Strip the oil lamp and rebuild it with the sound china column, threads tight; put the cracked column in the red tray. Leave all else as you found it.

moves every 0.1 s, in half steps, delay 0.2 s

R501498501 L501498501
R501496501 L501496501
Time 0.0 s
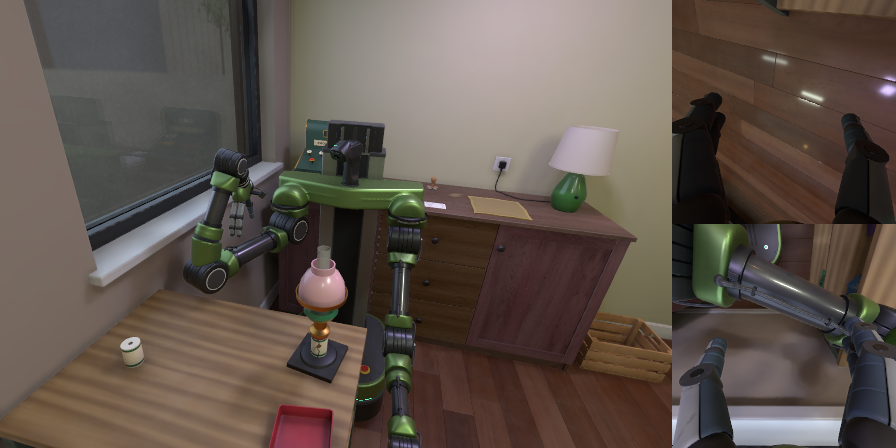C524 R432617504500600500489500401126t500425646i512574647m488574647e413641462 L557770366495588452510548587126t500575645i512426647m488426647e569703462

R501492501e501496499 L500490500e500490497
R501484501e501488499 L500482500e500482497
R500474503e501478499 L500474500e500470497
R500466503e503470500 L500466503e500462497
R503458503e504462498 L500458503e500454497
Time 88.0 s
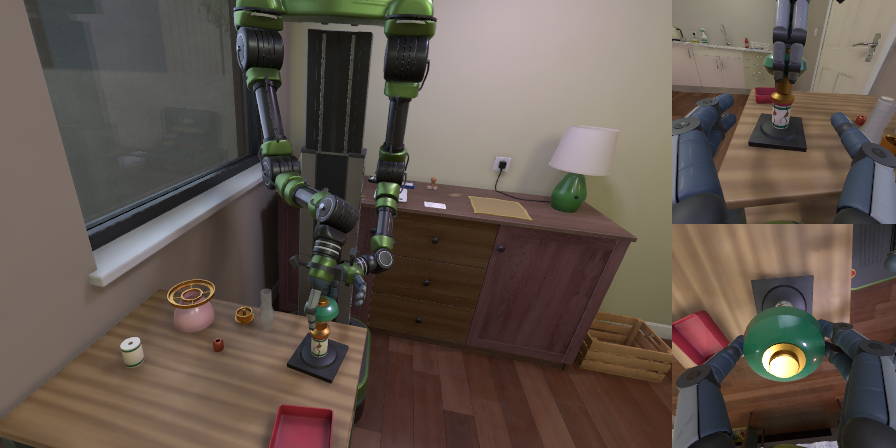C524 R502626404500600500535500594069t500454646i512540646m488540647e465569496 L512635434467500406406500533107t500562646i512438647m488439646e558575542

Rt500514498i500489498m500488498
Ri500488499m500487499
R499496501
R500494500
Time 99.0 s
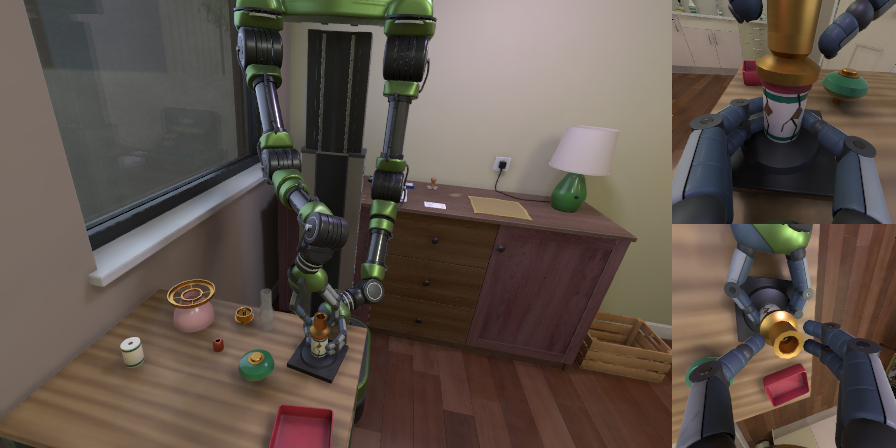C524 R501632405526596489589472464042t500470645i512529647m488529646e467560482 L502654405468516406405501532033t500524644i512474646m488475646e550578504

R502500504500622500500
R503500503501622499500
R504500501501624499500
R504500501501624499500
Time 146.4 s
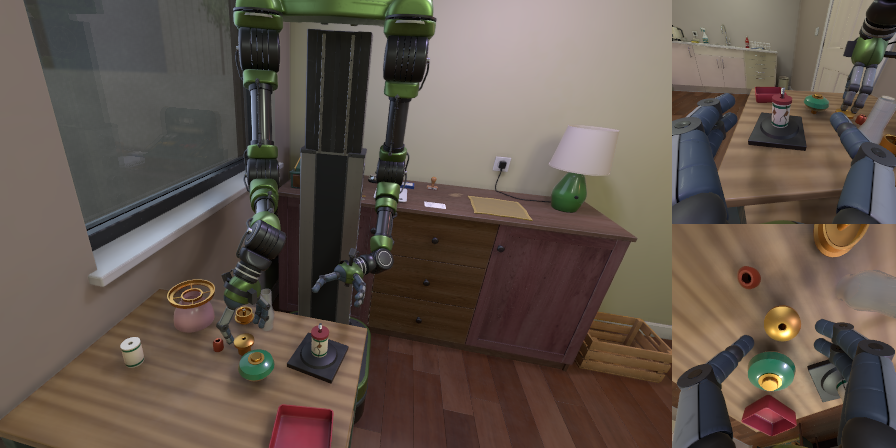C524 R458640406500600500563500578067t500457645i512542647m488541647e450574504 L512635434468500405405500532105t500562646i512439647m488439647e558575542

R623470495500474500500
R627476494501474499500
R626478495501474499500
R620478496501476499500
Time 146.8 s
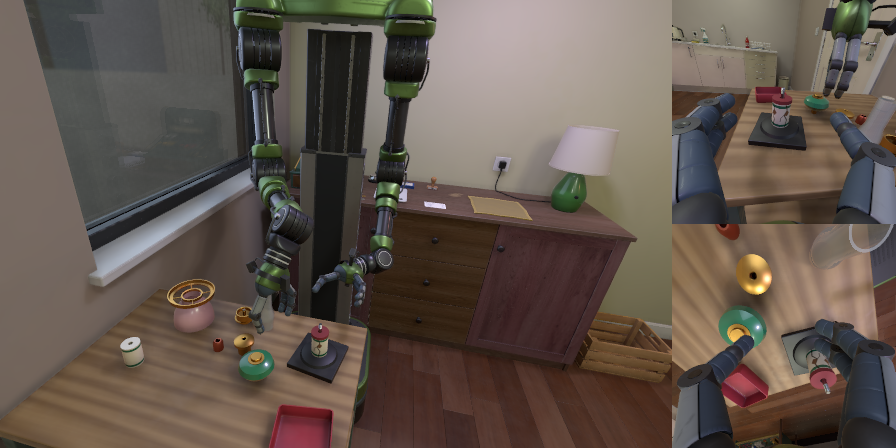C524 R476633405499600500552501585067t500457645i512542647m488541647e455573502 L512635434468500405405500532105t500562646i512439647m488439647e558575542

R606480496500478500500
R586484497499482499500
R552490499499488499500
hold
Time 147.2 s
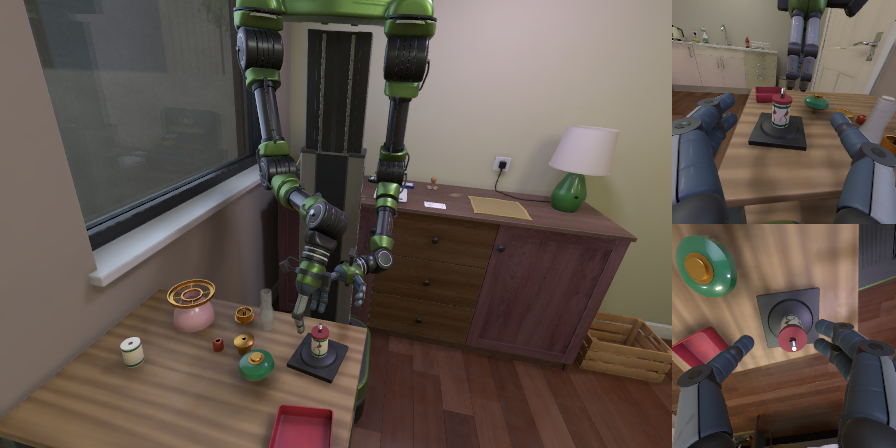C524 R497630404499600500539500592067t500457645i512542647m488541647e463569497 L512635434468500405405500532105t500562646i512439647m488439647e558575542

hold
hold
hold
hold
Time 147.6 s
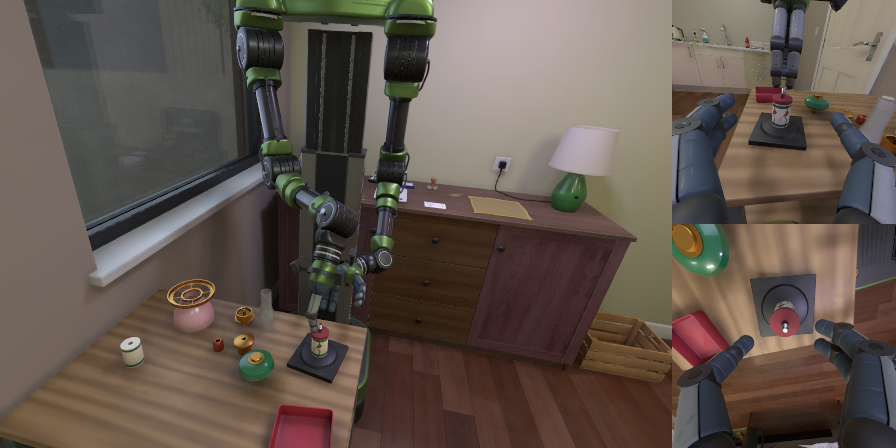C524 R502629404500600500535500594067t500457645i512542647m488541647e465568495 L512635434468500405405500532105t500562646i512439647m488439647e558575542

hold
R497498503
hold
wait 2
R499514501t500504501i500496500m500496500
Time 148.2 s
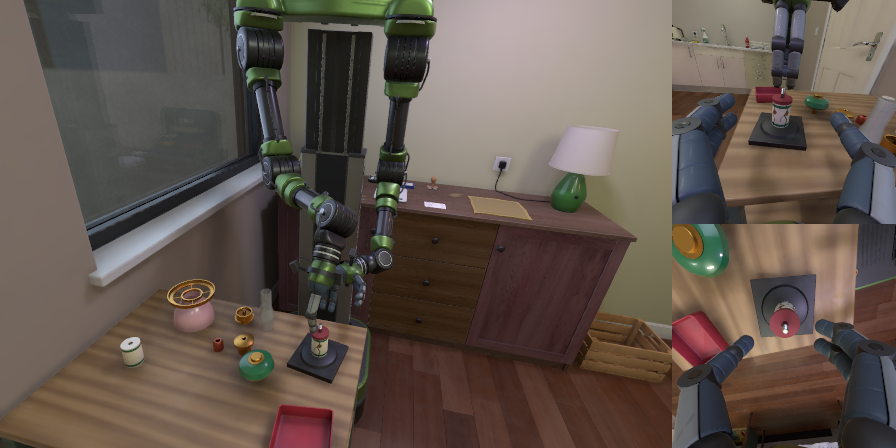C524 R502629404500600500535500594067t500457645i512542647m488541647e465568495 L512635434468500405405500532105t500562646i512439647m488439647e558575542

R499530501t500505501i500495500m500495500
R499542501t500505500m500495500
R499546501t500505500i500495500m500495500
R499542501t500505500i500495500m500495500
R499536504t500505500i500495500m500495500
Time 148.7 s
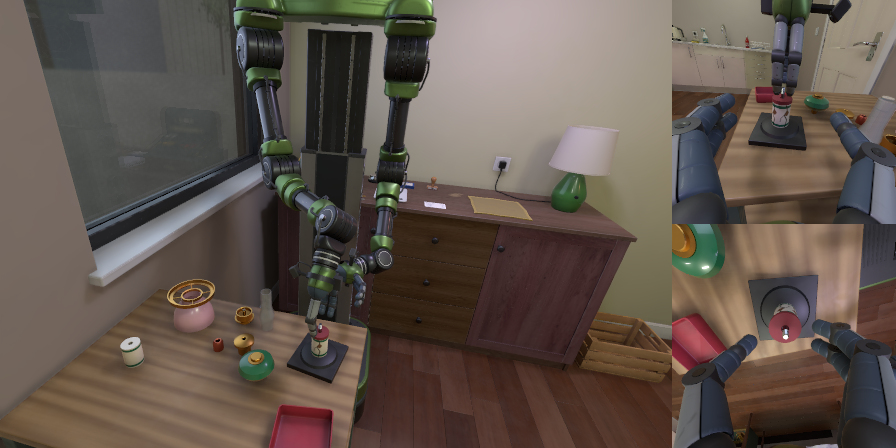C524 R502634404500600500535500594059t500462646i512538647m488537647e465568495 L512635434468500405405500532105t500562646i512439647m488439647e558575542

R499522504t500505500i500495500m500495500
Rt500505500i500495500m500495500
Rt500505500i500495500m500495500
Rt500505500i500494500m500495500
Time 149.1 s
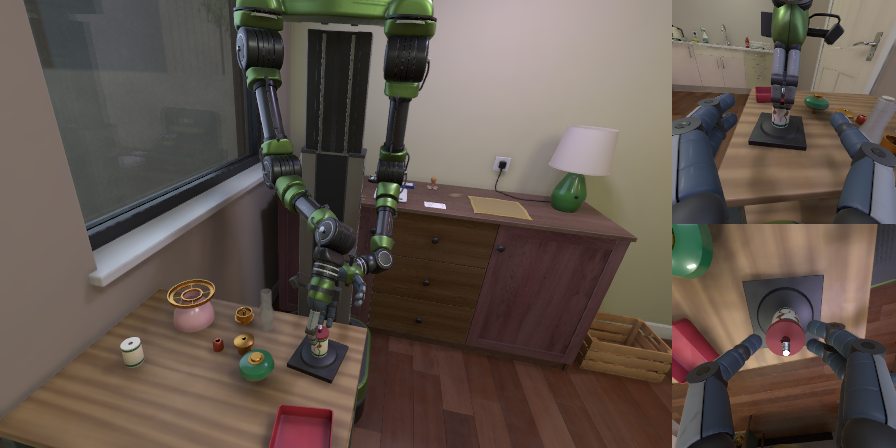C524 R502641404500600500535500594047t500468646i512532647m488532647e466568494 L512635434468500405405500532105t500562646i512439647m488439647e558575542

Rt500505500i500494500m500495500
Rt500502500i500494500m500495500
Rt500500499i500498500m500500499
Rt500506498i500496499m500496499
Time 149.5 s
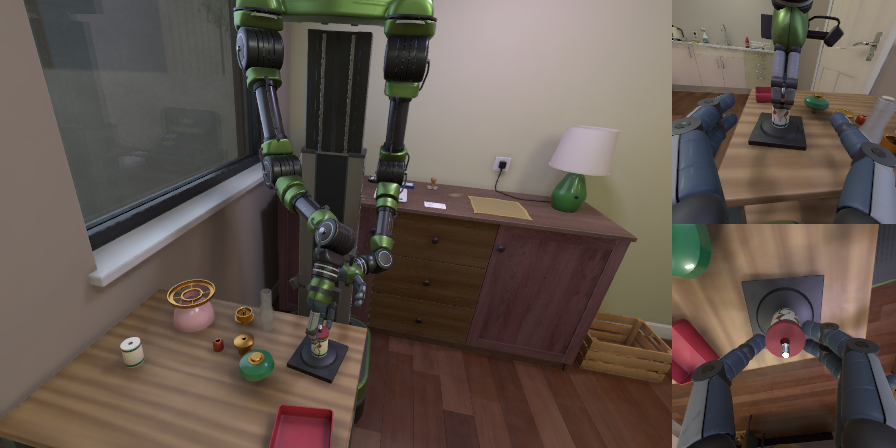C524 R502641404500600500535500594038t500472646i512527647m488528647e466568494 L512635434468500405405500532105t500562646i512439647m488439647e558575542

Rt500512497i500493498m500492498
R499494501t500513496i500492497m500491498
R500474500t500510498i500493498m500492499
R499448501m500492498
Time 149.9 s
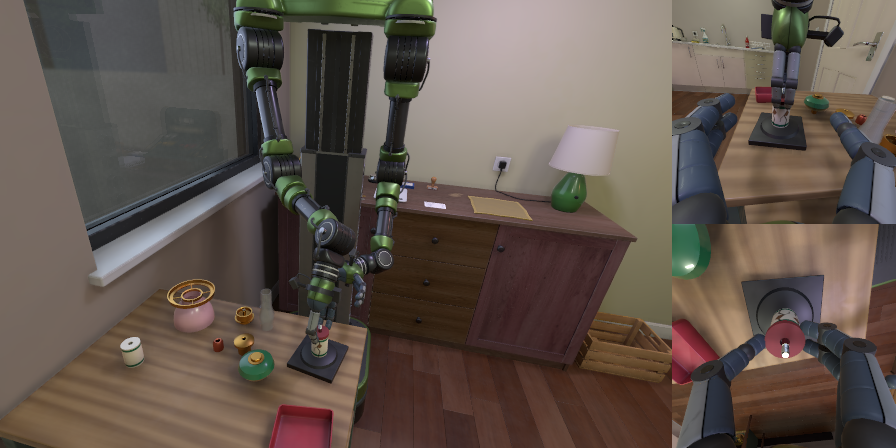C524 R502641404500600500535500594036t500473645i512526647m488527647e466568494 L512635434468500405405500532105t500562646i512439647m488439647e558575542

R497418503
R490402502500502500500
R461420505500508500500i500492498
R428454505501514499500t500511497i500491498m500491498
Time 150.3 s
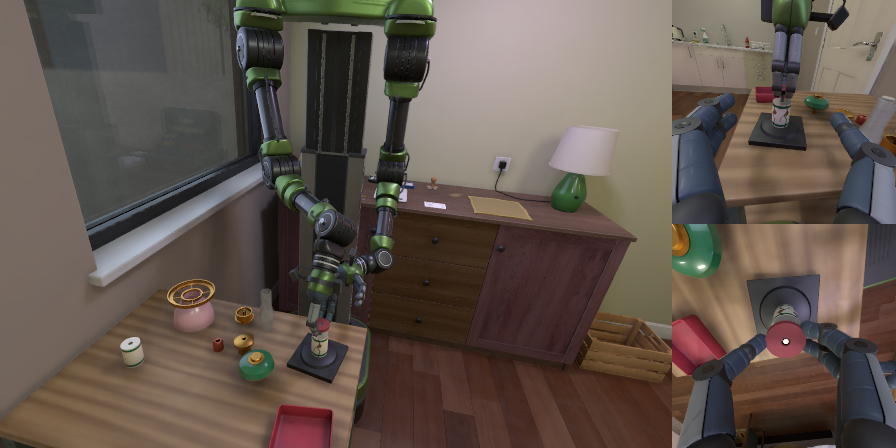C524 R502631404500600500535500594035t500474645i512526647m488527647e465569496 L512635434468500405405500532105t500562646i512439647m488439647e558575542

R401498508503520500500t500512496i500490497m500490497
R391524507501522501500t500513496m500489497
R389540510501524501500i500489497
R387542508499524501500
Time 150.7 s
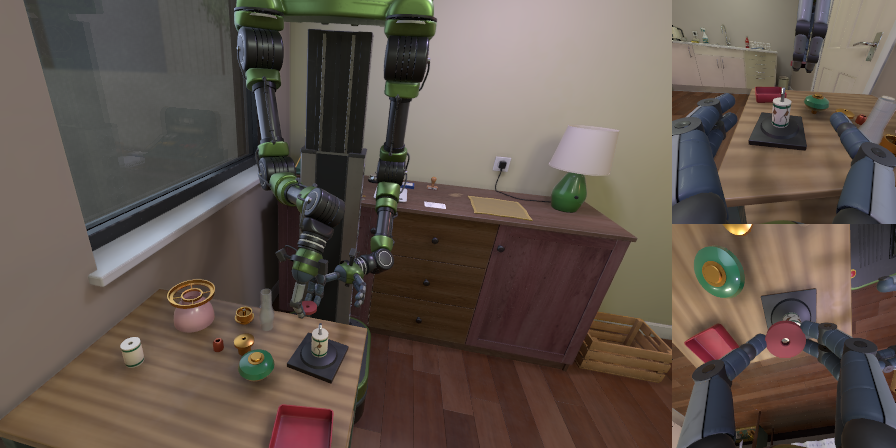C524 R489624405500600500544499590035t500474645i512526647m488527647e459571499 L512635434468500405405500532105t500562646i512439647m488439647e558575542

R389544510499524501500
R390546508499522501500
R401552508500520500500
R415558507500518500500
